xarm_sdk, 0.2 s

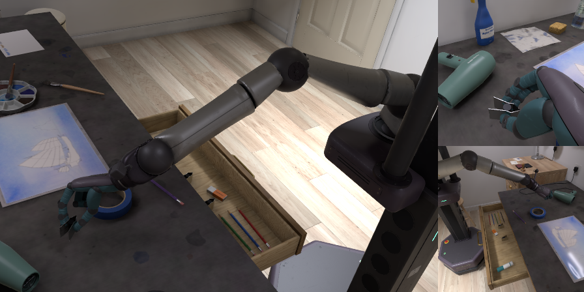R 230 819 836, -25 52 -81, 82 57 11, 12, tips 15 34 124, 24 60 125, 6 60 125, -10 41 57, -21 41 52. Camera -483 997 1628, 62 -48 -62, -54 -84 11
arm.set_servo_cartesian([230.4, 819.1, 836.0, 172.2, -34.8, 129.3])
arm.set_gripper_position(103)
arm.move_thumb(14.9, 33.6, 124.1)
arm.move_index(24.0, 60.4, 125.3)
arm.move_middle(6.3, 60.0, 125.3)
arm.move_ring(-9.9, 40.7, 57.0)
arm.move_little(-21.4, 41.0, 51.9)

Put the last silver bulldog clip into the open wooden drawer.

arm.set_servo_cartesian([230.5, 818.3, 836.8, 172.3, -34.7, 129.3])
arm.set_gripper_position(0)
arm.move_thumb(15.4, 42.9, 121.5)
arm.move_index(23.3, 56.2, 124.0)
arm.move_middle(5.9, 55.4, 123.6)
arm.move_ring(-10.0, 42.8, 55.6)
arm.move_little(-21.2, 41.3, 51.0)
